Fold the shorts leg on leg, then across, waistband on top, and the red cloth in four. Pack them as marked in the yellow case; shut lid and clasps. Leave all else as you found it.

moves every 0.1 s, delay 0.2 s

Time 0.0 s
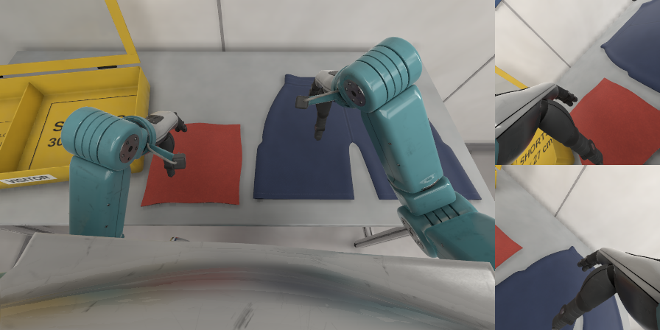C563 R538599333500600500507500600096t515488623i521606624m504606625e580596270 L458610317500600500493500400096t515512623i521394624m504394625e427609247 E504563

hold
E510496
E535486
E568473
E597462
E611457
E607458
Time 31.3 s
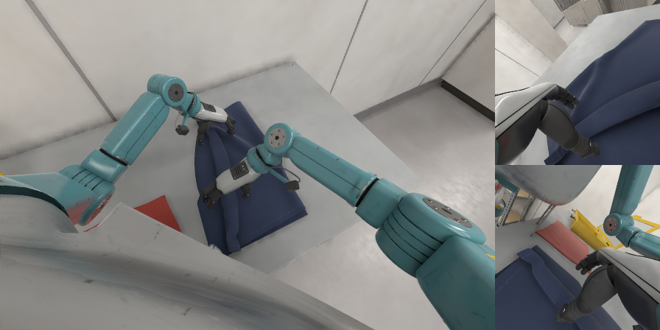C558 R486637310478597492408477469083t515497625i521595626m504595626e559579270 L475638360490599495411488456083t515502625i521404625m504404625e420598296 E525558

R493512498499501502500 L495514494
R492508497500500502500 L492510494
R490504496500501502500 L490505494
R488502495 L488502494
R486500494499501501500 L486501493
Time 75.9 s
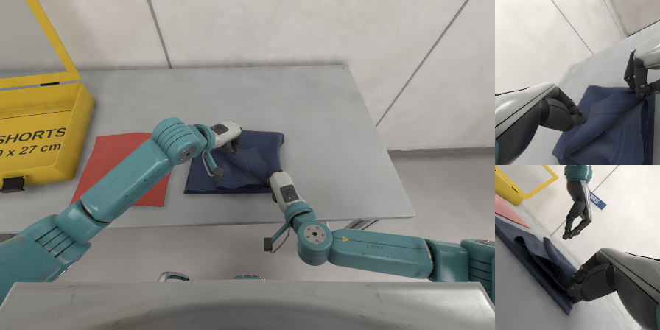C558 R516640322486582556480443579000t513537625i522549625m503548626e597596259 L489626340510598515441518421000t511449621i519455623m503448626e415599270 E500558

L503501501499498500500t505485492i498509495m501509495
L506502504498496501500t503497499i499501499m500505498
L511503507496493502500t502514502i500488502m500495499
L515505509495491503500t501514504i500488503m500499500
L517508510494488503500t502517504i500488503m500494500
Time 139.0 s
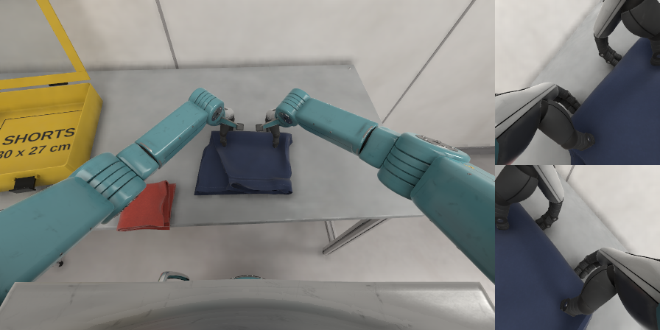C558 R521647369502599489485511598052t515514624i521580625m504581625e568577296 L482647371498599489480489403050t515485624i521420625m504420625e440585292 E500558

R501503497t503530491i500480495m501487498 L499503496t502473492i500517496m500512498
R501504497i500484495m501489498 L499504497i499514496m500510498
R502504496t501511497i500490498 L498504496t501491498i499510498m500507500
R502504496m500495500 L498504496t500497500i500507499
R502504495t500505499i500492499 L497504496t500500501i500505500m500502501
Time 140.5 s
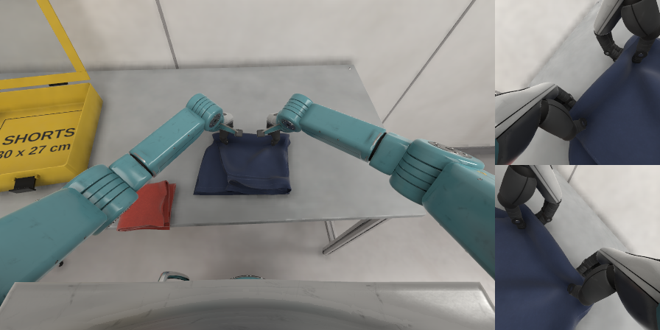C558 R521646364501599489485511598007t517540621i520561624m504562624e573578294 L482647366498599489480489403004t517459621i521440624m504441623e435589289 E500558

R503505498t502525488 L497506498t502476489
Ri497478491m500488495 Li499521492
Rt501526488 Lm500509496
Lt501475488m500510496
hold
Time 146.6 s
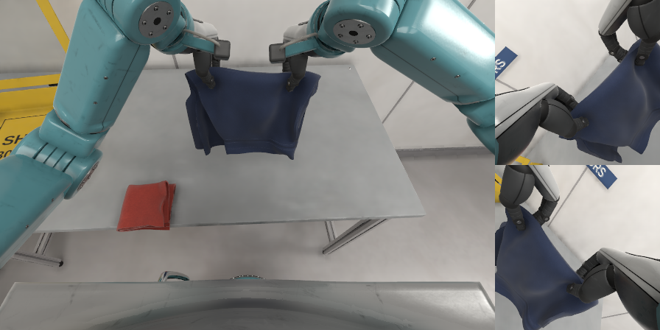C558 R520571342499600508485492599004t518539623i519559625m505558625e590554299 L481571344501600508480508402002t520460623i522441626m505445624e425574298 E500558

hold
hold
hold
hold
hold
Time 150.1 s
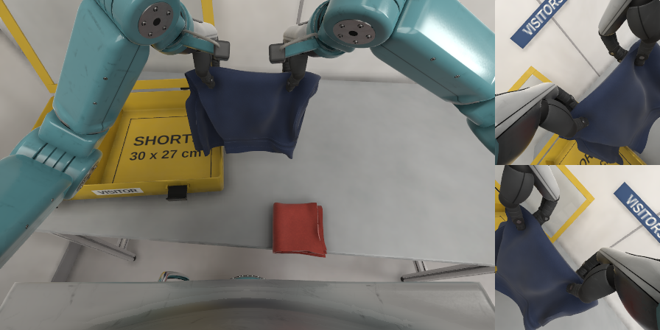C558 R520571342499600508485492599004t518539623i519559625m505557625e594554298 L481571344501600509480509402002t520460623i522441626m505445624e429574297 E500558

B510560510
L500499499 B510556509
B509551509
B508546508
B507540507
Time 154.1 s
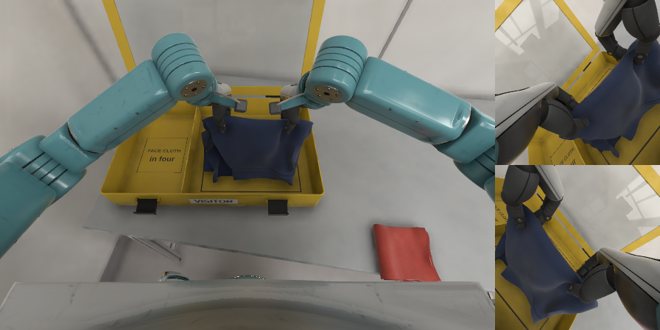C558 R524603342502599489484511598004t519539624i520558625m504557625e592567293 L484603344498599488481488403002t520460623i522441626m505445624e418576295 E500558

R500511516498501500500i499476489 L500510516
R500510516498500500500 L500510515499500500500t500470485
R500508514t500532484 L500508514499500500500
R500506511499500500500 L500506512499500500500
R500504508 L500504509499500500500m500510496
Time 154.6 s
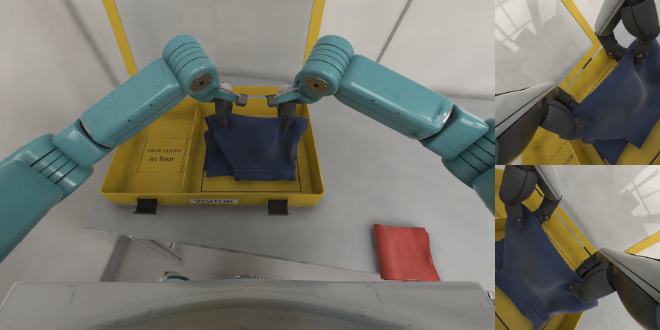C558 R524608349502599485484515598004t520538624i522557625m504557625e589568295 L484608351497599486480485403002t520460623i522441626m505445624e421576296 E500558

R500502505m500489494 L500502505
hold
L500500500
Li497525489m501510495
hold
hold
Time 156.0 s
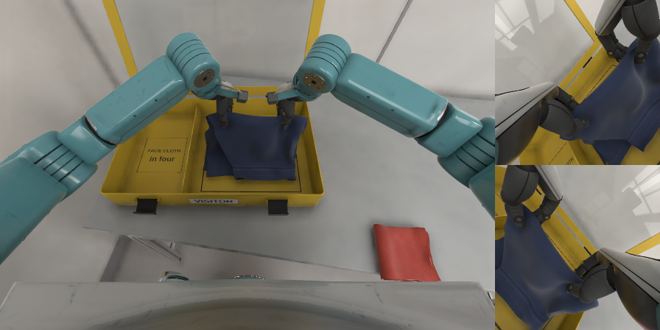C558 R524608350502599484485516597004t520538624i522557625m503556625e588568295 L484608351497599484481484403002t520461623i522442626m505445625e422576296 E500558

R500493486498500500500e505496500 L501493486498499501500
R501494485498500500500 L501494485498500501500
R500494484 L500495484
R500495484499500500500 L500495484498500500500e495499499
R500496484 L500495484
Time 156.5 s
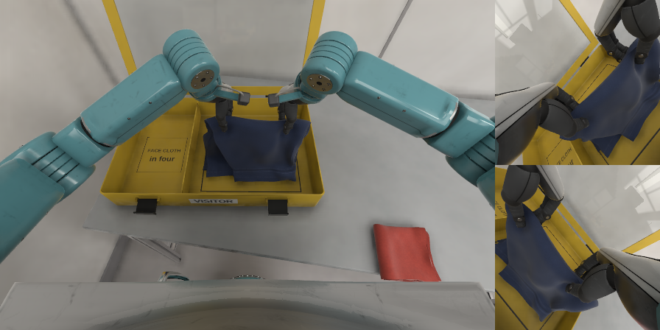C558 R524605341503598481485519597004t520538624i522557625m503556625e591567294 L484605343496598481481481404002t520461623i522442626m505445625e420576296 E500558

R500497486498500500500 L500496486
R500497488 L500498488
R499498490 L499498491499500500500
R499499493 L500499493
R500500496 L500499496
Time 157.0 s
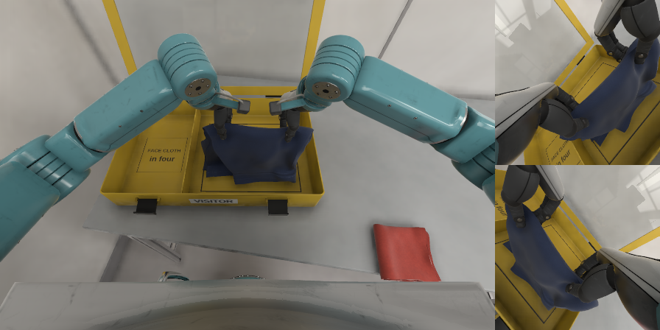C558 R524603335503598480485521597004t520538624i522557625m503556625e592567293 L484603337496598480481480404002t520461623i522442626m505445625e419577295 E500558

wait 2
L500500500
hold
R500499500
hold
R500497500 L500497500
R500494499501500500500 L500494499
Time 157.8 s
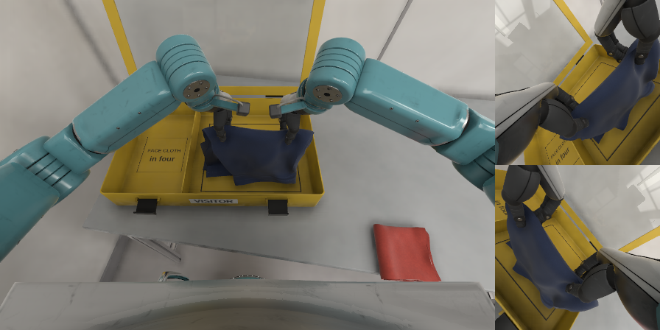C558 R524603334503598479485521597004t520538624i522557625m503556625e592567293 L484603336496598480481479404002t520461623i522442626m505445625e418577295 E500558

R500491498 L500491498501500500500
R500489497502500500500 L500489497502500500500
R500487496502500500500 L500487496503500500500
R500486495503501500500 L500487494503500499500
R500486494 L500488493502500499500e495494502
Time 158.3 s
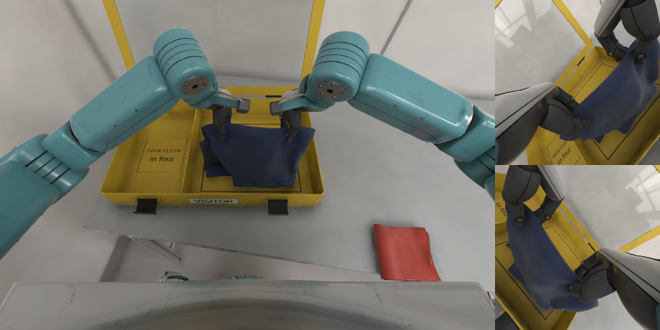C558 R524599333503598482485519597004t520538624i522557625m503556625e593566293 L484599335496598482481481404002t520461623i522442626m505445625e418575296 E500558

R500487493502500501500 L499488493502500500500e494491503
R500489492503500501500 L499489492502500500500e494491503
R500490490503500500500 L500490490502500499500e493491503
R499490488502500500500 L500490488503500499500e492489504
R499491487502500500500 L500491488e492488504
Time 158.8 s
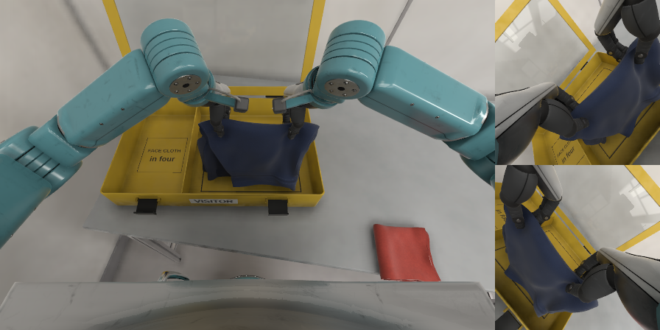C558 R524592329502599487485513598004t520538624i522557625m503556625e594564294 L484593330497599487481487403002t520461623i522442626m505445625e415572297 E500558

R500494486502500500500 L500494487502500500500e493490502
R501497486502500500500 L500497486502500500500e494493501
R500502487 L500501487e494496500
R500506490 L500506490e494497500
R500511495499500500500 L500511495499500500500e493495500
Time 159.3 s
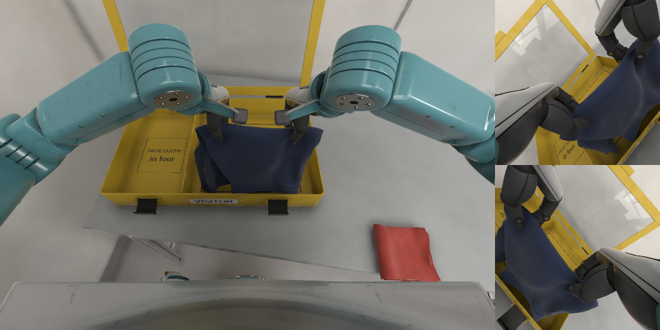C558 R523590322502600491485509599004t520538624i522557625m503556625e595564293 L484590324498600491481491402002t520460623i522442626m505445625e412567298 E500558

R500514499498500500500 L500513499498500500500e493494500
R500513503 L500513503498500500500e495497499
R500512505499500500500 L500512505498500500500
R500511507499500500500 L500511507
R500510510498500500500 L500510510499500500500
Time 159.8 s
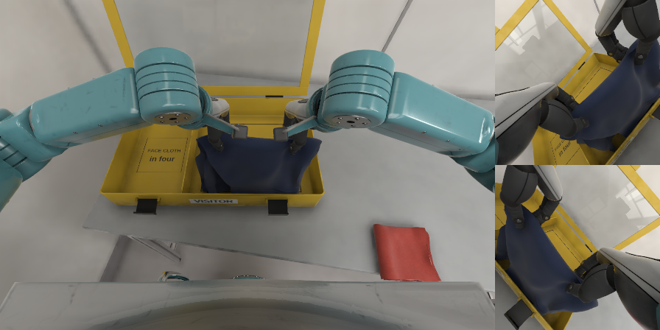C558 R523597322502599489486511598004t520538624i522557625m503556625e595567291 L484597323498599489481488403002t520460623i522442626m505445625e410566298 E500558

R500508512 L500509512498500500500
R500508513499500500500 L500509513
R500508513499500500500 L500508513499500500500
R500508513499500500500 L500508512
R500508512499500500500 L500508512499500501500
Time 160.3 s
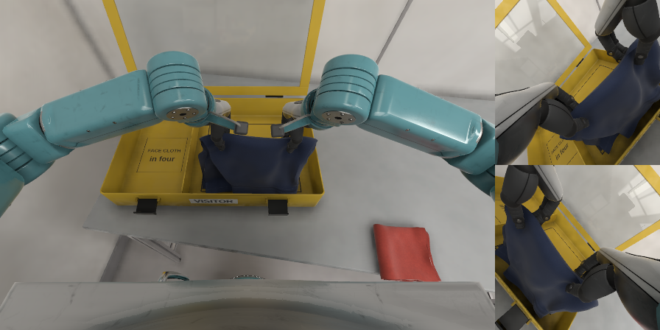C558 R523601327502599486486514598004t520538624i522557625m503556625e595568291 L484601329497599486481486403002t520461623i522442626m505445625e410567297 E500558

R501508512499500500500 L500508512
R501508512 L500508512499500500500
R500508512499500500500 L500508512
R500508512 L500507512499500500500
R500507512499500500500e498498503 L500507512e505505500
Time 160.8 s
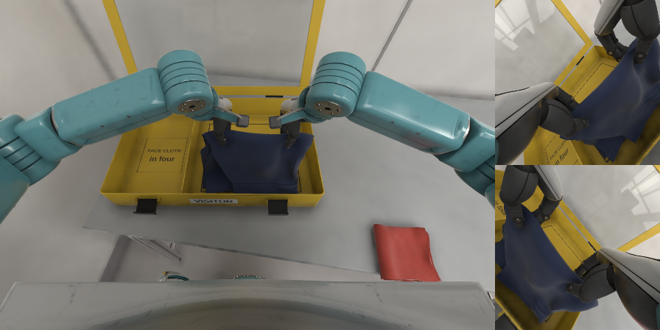C558 R524606334503599484486516598004t520538624i522557625m503556625e593569291 L484606335497599484481484403002t520461623i522442626m505445625e412568298 E500558

R500506511 L500506511
R500505509 L500505509499500500500
R500503507500500500500 L500503508
R501502505 L500502505
R500501503 L500501502
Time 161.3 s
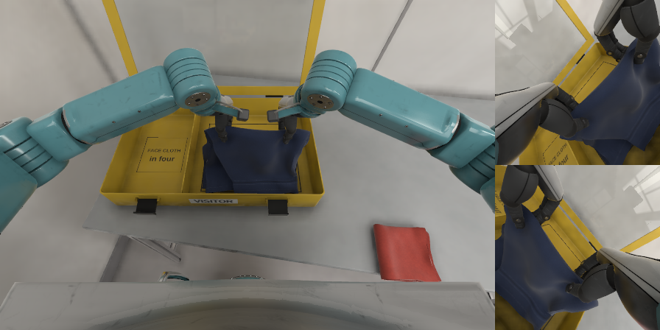C558 R524609339503598483486518597004t520538624i522557625m503556625e592569292 L484609341496598482481482404002t520461623i522442626m505445625e414569298 E500558

hold
L500500500
hold
hold
R500501502 L500501503
R500503505 L500503506
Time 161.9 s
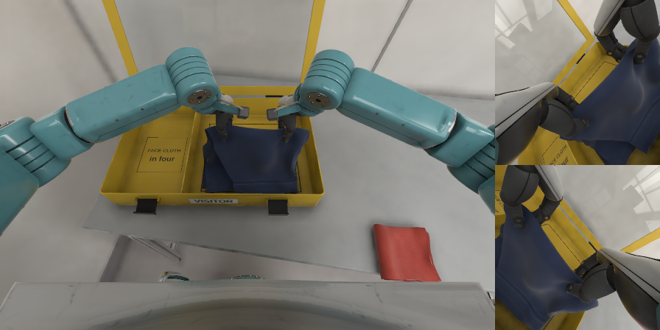C558 R524609340503598483486517597004t520538624i522557625m503556625e591569293 L484609342496598482481482404002t520461623i522442626m505445625e414569298 E500558

R500506509499500500500 L500506509
R500508511 L500508511
R501509514 L500510514
R501511515500499500500 L500511516
R500512516 L500512516
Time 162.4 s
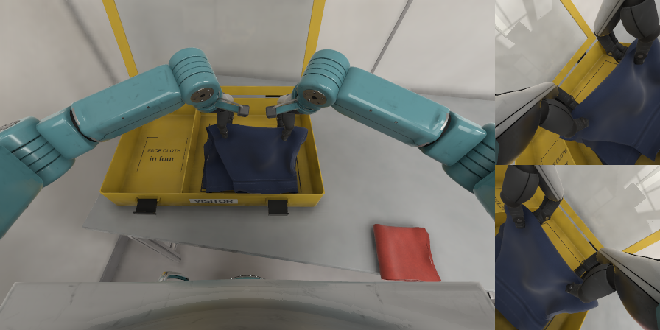C558 R524613345503598482486518597004t520538624i522557625m503556625e589569293 L484613347496598482481482404002t520461623i522442626m505445625e416569298 E500558

R500513516499500500500 L500512516
R500513515 L500513515
R500513514 L501513515500500500500
R501513514 L501513514
R500514514 L500513514
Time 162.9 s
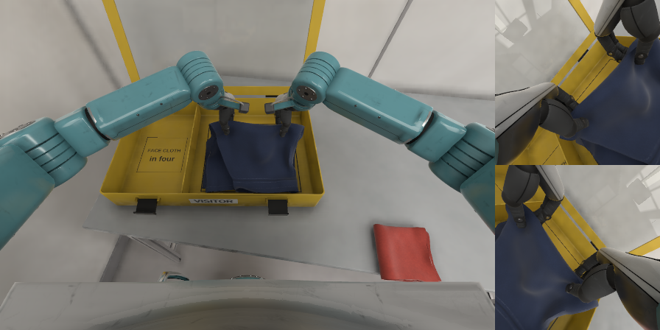C558 R524620353503598480485520597004t520538624i522557625m503556625e585571295 L485620355496598482481481404002t520461623i522442626m505445625e421571299 E500558

R500515514501500500500 L500515514
R500515514 L500515514501500500500
R500515513501500501500 L500515513
R500515513 L500515513
R500515513501500500500 L500515513501500499500
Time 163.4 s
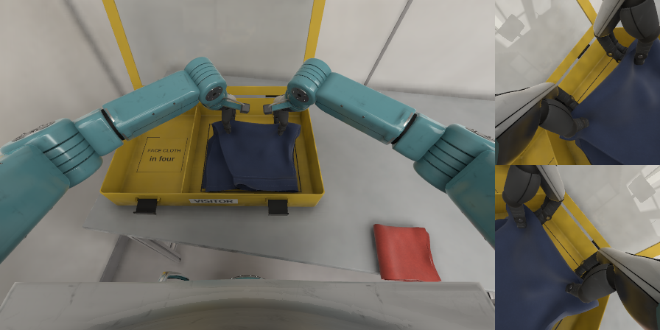C558 R524628361503598481485519597004t520538624i522557625m503556625e580572296 L485628363496598482481482404002t520461623i522442626m505445625e426572300 E500558

R500515513 L500515514
R500515513501500500500 L500515514501500500500
R501515513 L500515513
R501516512 L500515512
R500516511 L500515511
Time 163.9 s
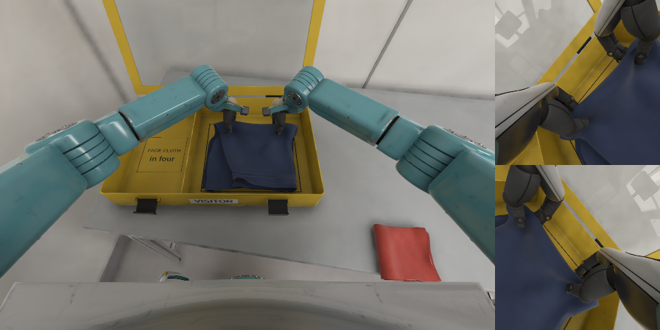C558 R524637369503598482485518597004t520538624i522557625m503556625e573574297 L485637370496598483481482403002t520461623i522442626m505445625e434573300 E500558

R500515509 L500515510
R500514507 L500514507
R500511505 L500511505
R500508503 L500508503
hold
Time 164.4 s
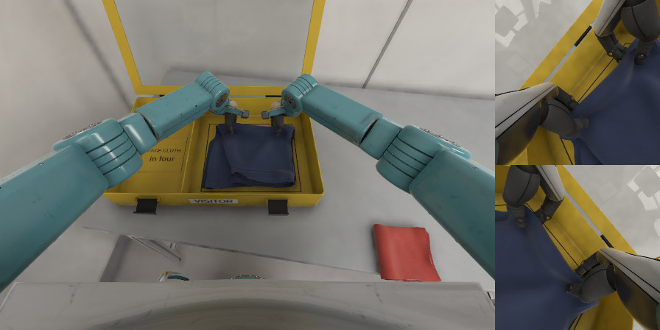C558 R524643372503598482485518597004t520538624i522557625m503556625e566575298 L485643374496598483481482403002t520460623i522442626m505445625e443572300 E500558

R500503500
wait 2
R501502500
Rt500530485i497479490m502490495 L500502501t500471486i497523489m500509495
R501502502501500500500t498518493i498487495m501494498 L500502502501500500500t498483494i498514494m499504498
R501502503502500500500t496500499i498501499m501503500 L500501503t496501500i498501498m499495500
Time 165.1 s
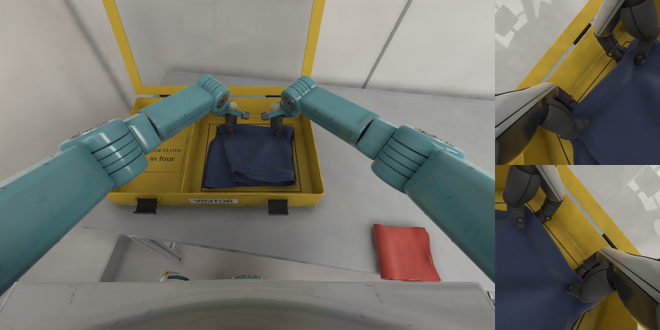C558 R524644373502598482485518597004t520538624i523557625m504557625e565575298 L485644375497599483481483403002t520461623i523442626m505445625e445572300 E500558

R501502504502500500500t495493500i498506500m500506500 L500501504502500500500t495508501i498495500m500492501
R502501506503500500500i498505500m500504500 L500499506503500499500i499497499
R501499508504500500500t496490500i498510500m500509499 L499499507504500499500t497512500i500492500m500490500
R501498508505500501500t497494500i499505500m500504500 L499497507505500499500t498507500i500496500m500497500
R500496507505500501500t497490500i500508500m500508500 L500496506505500499500t498511499i500492500m500493500
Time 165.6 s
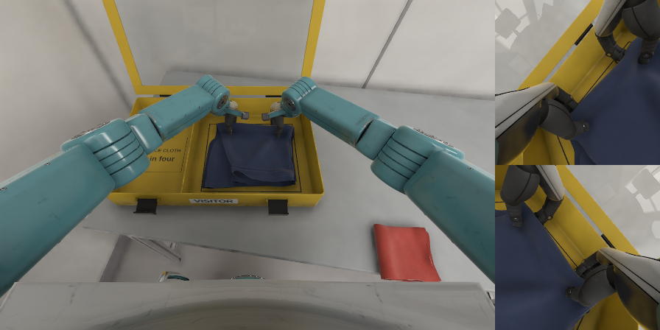C558 R525644375502599487485513598020t516529624i521564625m504564625e565575298 L485644377498599487480487403019t515470625i521437625m504436626e445572300 E500558

R500490504505500501500t498495500i501503500m500503500e511497500 L501490505505500499500t500503500i500497500m500498500
R500480501505500501500t499490499i500507500m500508500 L500481502505500499500t501506500i500493500m500493500
R500474499505500501500t501491500i500509500m500509500 L500475499505500499500t501508500i500490500m500490500e475496502
R500474496504500501500t502494500m500508500 L499474496504500499500
R500476495504500501500t502499500 L500475494503500499500
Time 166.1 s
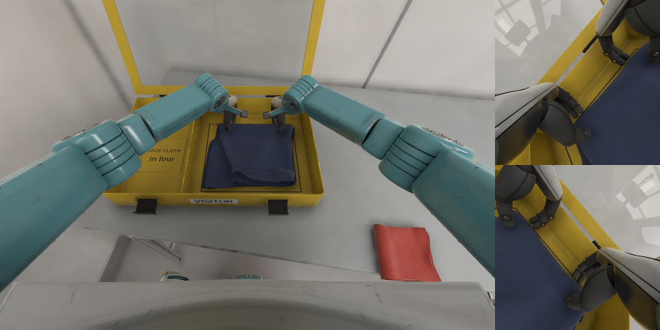C558 R525638378501600495485505599041t513517624i521573625m504573625e571574297 L485638379499600496480496402036t515479624i521428625m504428625e437572300 E500558

R501478493503500500500 L500478493503500499500
R500480490503500500500 L500479490503500500500
R499480487 L500481486502500500500
R500482484502500501500 L500483484502500500500
R500485484 L500485484502500499500
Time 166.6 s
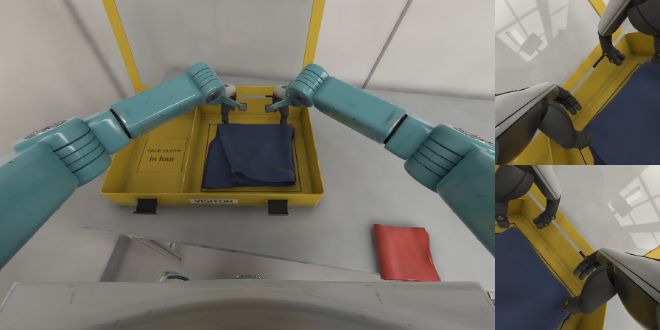C558 R525625373500600503484497599050t515514624i521579625m504579625e580573296 L485625375500600503481503402050t515486624i521421625m504421626e426571300 E500558

R500490485501500500500 L499488486
R500492489501500500500 L499492489
R500495493 L500496493500500500500
hold
hold
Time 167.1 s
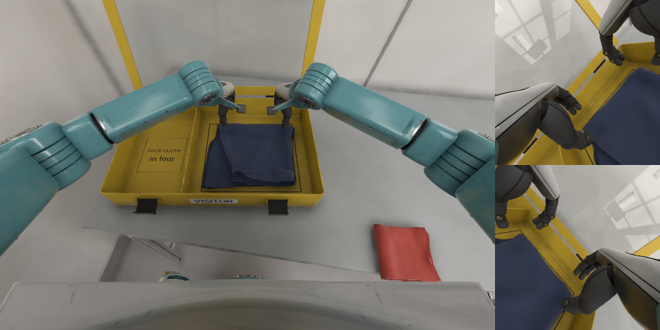C558 R525619367499600505485495599050t515514624i521579625m504579625e586573293 L485619368501600505481505402050t515486624i521421625m504421626e420572298 E500558

hold
hold
hold
L501500500
hold
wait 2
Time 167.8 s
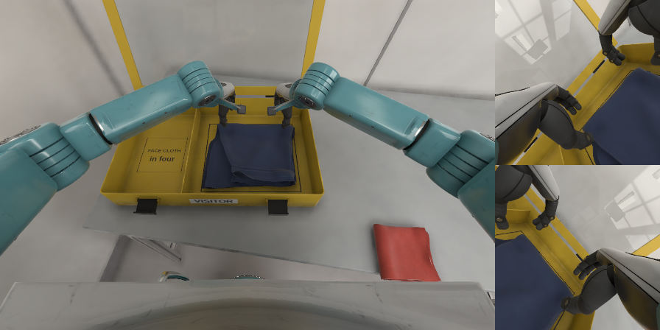C558 R525619367499600505485495599050t515514624i521579625m504579625e586573293 L485619368501600505481505402050t515486624i521421625m504421626e420572298 E500558

R504499495500498500500 L494498498501500500500
R508497489500495500500 L487497495
R514496481500493500500e525495491 L479495491501499500500
R518495476499491499500 L473494488501499500500e471497490
R522495471499488499500 L467493486501499500500e465495486
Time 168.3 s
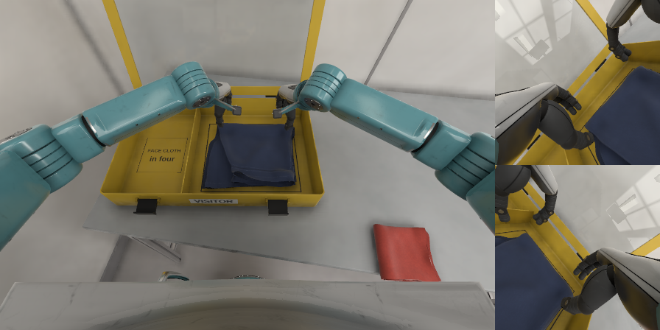C558 R528618362499600505479495598050t515514624i521579625m504579625e592572291 L480618366501600506481507402050t515486624i521421625m504421626e415572296 E500558

R524495467499486500500 L463492484502499500500e463495483
R525496465498486500500 L462492483502498500500e463495480
R525496465498486499500t500499500i500501500m500501500 L463491483
R525497466498486499500 L464492483501499500500
R525498466498486500500 L466492483502499500500
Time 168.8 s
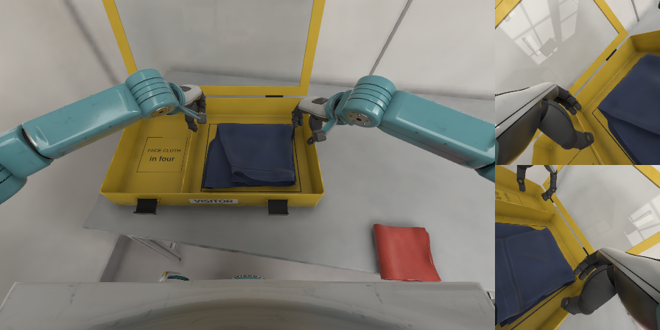C558 R540615345500600503456497590050t515514624i521579625m504579625e611566279 L461613358501600510484510402050t515486624i521421625m504421626e396569287 E500558

R525499466498486500500 L467493482502498499500
R525499466498486499500 L468492482502498499500
R525500466498486499500 L470493482501498500500
R524500466498486500500 L471493482501499500500
R524502466499486500500 L472494482502499500500
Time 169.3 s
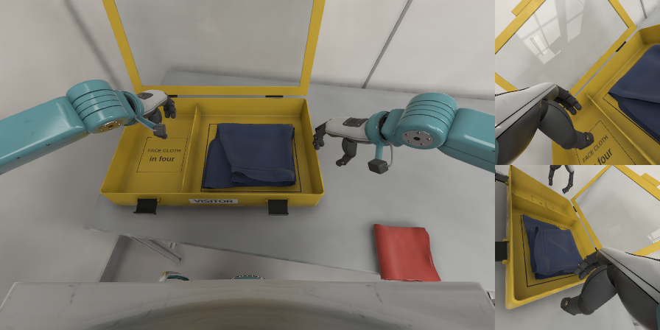C558 R553615326500600501435499576051t515514624i521580625m504580625e625557262 L443609349502599514487514402050t515486624i521421625m504421626e380564274 E500558

R524504466499486499500 L473494482502499500500
R524506466499486499500 L474494481502499500500
R523507467499486499500 L474494481502498500500
R523510467499486499500 L475494481503498500500
R523512467499486499500 L476495481503499500500
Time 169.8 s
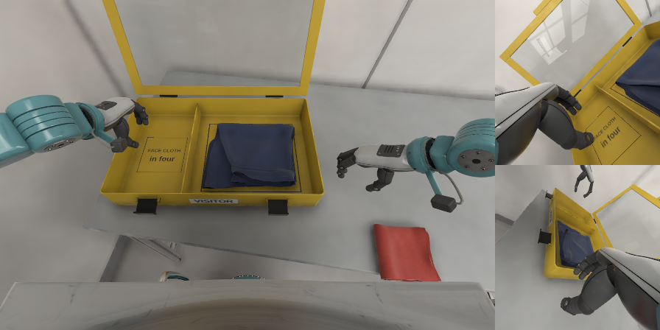C558 R566617308501600500417501556051t515514624i521580625m504580625e632546246 L429606339502598518489518402050t515486624i521421625m504421626e369556259 E500558

R523514467499486498500 L477495481502499500500
R523516466499486498500 L477495481502499499500
R523518467499486499500 L478495481502499499500
R523519468499486499500 L480495481502499500500
R521517471499487499500 L483496482502499500500
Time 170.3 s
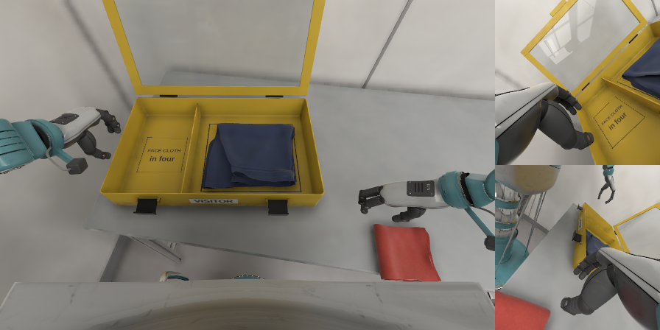C558 R579626288504600500405504532051t515514624i521580625m504580625e634538235 L415602328502597523491524403050t515486624i521421625m504421626e363543244 E500558

R517515474499489499500 L486497484502499500500
R513512480500492499500 L489498488
R509509486500494499500 L492499492
R505505494 L496499496
R502502498
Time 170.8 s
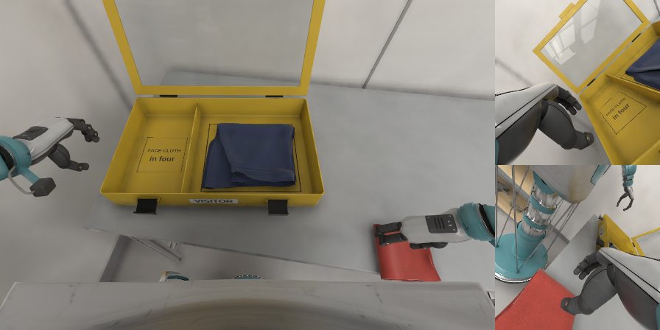C558 R586632278505600500402505517051t515514624i521580625m504580625e634534232 L409601322502597526492526404050t515486624i521421625m504421626e362532235 E500558

hold
L500500500501500500500
hold
hold
R499503500
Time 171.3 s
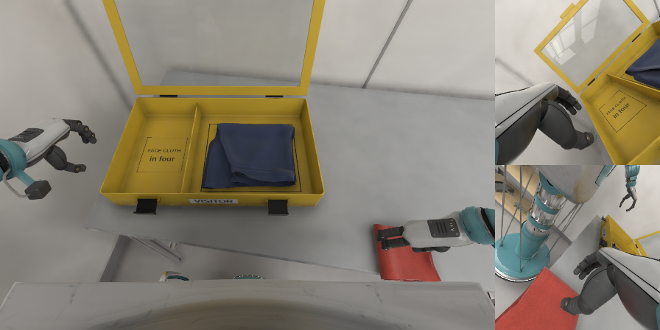C558 R586632277505600500401505516051t515514624i521580625m504580625e634534232 L409601322502596527492527404050t515486624i521421625m504421626e363531235 E500558

R498507500
R498511500499499500500
R498514500
R499517500500499499500
R499519500500499499500
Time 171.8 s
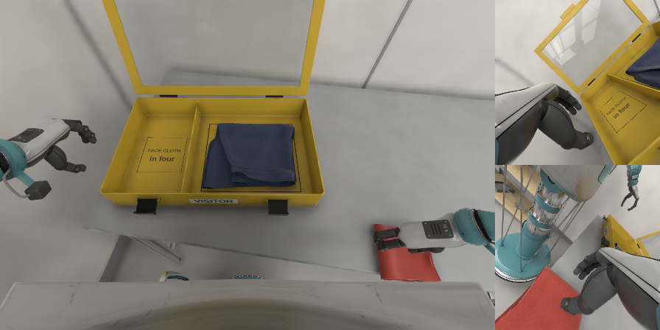C558 R586637277505600499401505515051t515514624i521580625m504580625e634538234 L409601322502596527492527404050t515486624i521421625m504421626e363531235 E500558

R500519500
R500516500
R500512500
R500508500
R500505500
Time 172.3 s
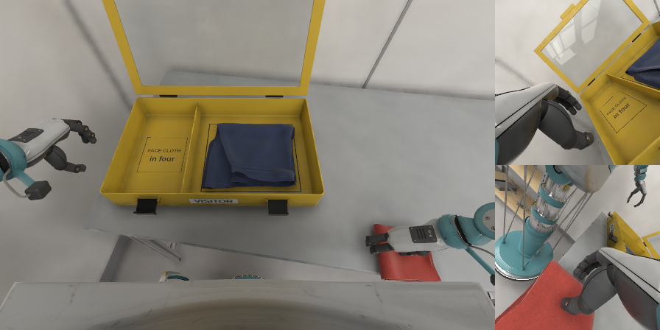C558 R585645277506600499401506514051t515514624i521580625m504580625e634544238 L409601322502596526492527404050t515486624i521421625m504421626e363531235 E500558

Rt500500501
hold
hold
hold
hold
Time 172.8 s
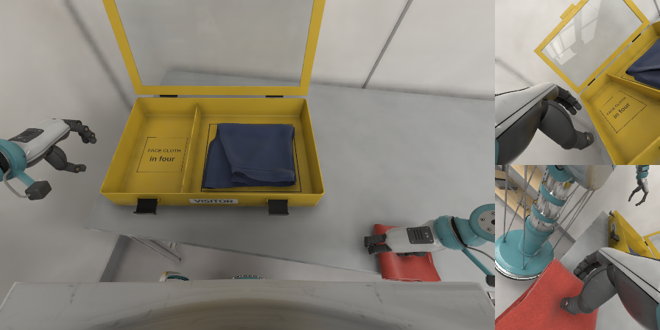C558 R586646277507600499401507514051t515514625i521580625m504580625e634544238 L409601322502596527492527404050t515486624i521421625m504421626e363531235 E500558

hold
Rt499499500
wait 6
R501502500t500502500i500499500m500499500
R502502500t500510499i500494500m500497500
R503502500t500505500i500495500m500495500
R503502500t500505500m500498500
R503501500t501515498i500491499m500495499
R504502500t502528493i500483496m500491498
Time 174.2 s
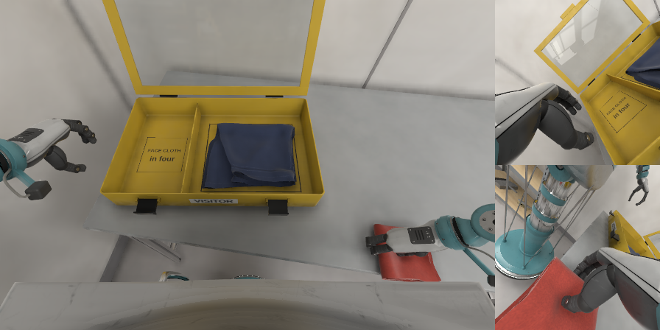C558 R586646277507600499401507514043t516518624i521575625m504576625e634544238 L409601322502596527492527404050t515486624i521421625m504421626e363531235 E500558

R503502499t503534489i499478494m500487497
R502501499t502528489i499482494m500488497
R503501499t502520492i499485495m500490498
R504502499
R504502499t502519492i500483495m500493499
